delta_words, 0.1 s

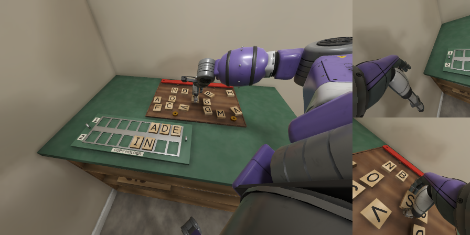R 104 397 522, 0 100 0, 9 0 100, 49, tips 15 14 124, 23 78 125, 6 78 125, -10 40 61. L -472 200 90, 0 100 0, 64 0 -77, 96, tips 15 12 123, 21 -106 124, 4 -106 125, -13 -107 122. Base. Head -40 47. Camera 447, 0 73 68, 100 0 0

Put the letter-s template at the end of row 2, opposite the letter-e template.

R left 8 up 23 near 20 ccw 12 close 15t501521496i499488498m500488497r500500497 L right 0 B500500500
